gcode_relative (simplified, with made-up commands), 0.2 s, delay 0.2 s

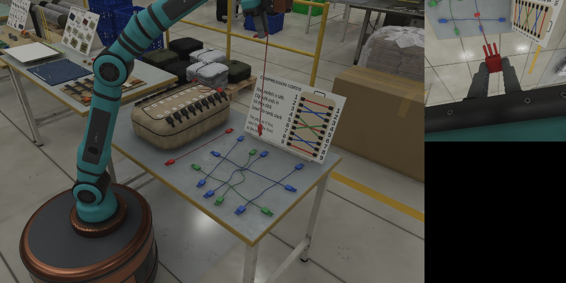R 692 -307 582, 28 -14 -95, 81 57 15, 22. Camera 107 -1217 884, 34 76 -56, 91 -41 0

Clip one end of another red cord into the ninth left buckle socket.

G91 G1 X-3.0 Y62.7 Z0.5 A0.0 B-0.2 C4.3 S0.0
